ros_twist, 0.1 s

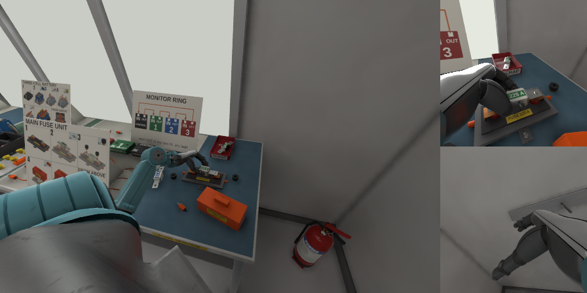R 522 -305 358, 84 31 -44, 34 -94 -1, 96, tips 15 -12 123, 21 106 124, 4 106 125. L 418 448 55, 33 -58 -75, -88 -48 -2, 24, tips 15 -27 124, 22 -66 125, 4 -66 126. Base. Head 44 38. Camera 118 60 562, 57 55 -61, 69 -72 0

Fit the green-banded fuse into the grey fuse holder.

right_twist: {linear: {x: 0.000, y: 0.000, z: 0.000}, angular: {x: 0.00, y: 0.00, z: 0.00}}
right_gripper: {position: 0.096}
right_thumb: {thumb_x: 0.000, thumb_y: 0.000, thumb_z: 0.000}
right_index: {index_x: 0.000, index_y: 0.000, index_z: 0.000}
right_middle: {middle_x: 0.000, middle_y: 0.000, middle_z: 0.000}
left_twist: {linear: {x: 0.000, y: 0.000, z: -0.019}, angular: {x: 0.00, y: 0.00, z: 0.00}}
left_gripper: {position: 0.009}
left_thumb: {thumb_x: 0.000, thumb_y: 0.000, thumb_z: 0.000}
left_index: {index_x: 0.000, index_y: 0.000, index_z: 0.000}
left_middle: {middle_x: 0.000, middle_y: 0.000, middle_z: 0.000}
cmd_vel: {linear: {x: 0.000, y: 0.000}, angular: {z: 0.00}}
head: {pan: 0.00, tilt: 0.00}
